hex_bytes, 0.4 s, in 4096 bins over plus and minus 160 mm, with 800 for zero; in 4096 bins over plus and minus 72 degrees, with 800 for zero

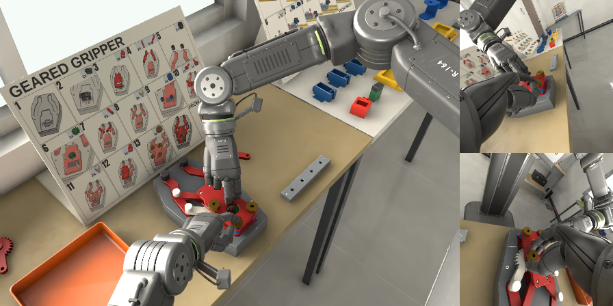R 8 622 502, 0 100 1, 15 1 -99, 21, tips 13 23 104, 20 56 105, 6 57 105, -8 35 47, -18 35 43. L -3 635 383, 30 94 15, -21 22 -95, 0, tips 27 -65 79, 24 -92 102, 4 -33 53, -8 -32 49, -19 -32 46. Base. Camera 701, 1 72 69, 100 -1 0

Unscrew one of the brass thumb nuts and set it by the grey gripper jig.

8077F77EA802804D42B278017ED8017F480D8028008008008027ED8317FB7F88228017FE801800800800FFF800800800800800800800800800800800800800800800800800800
